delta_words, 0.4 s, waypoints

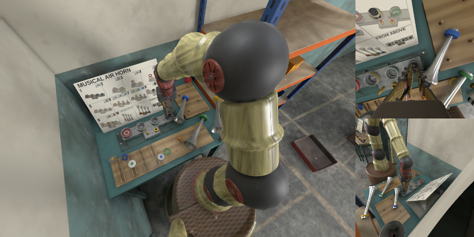R -51 687 459, 0 100 0, 98 0 19, 12. Camera 778, 0 86 51, 100 0 0

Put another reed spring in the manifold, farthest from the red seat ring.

R left 2 down 21 away 2 tipaway 0 close 2
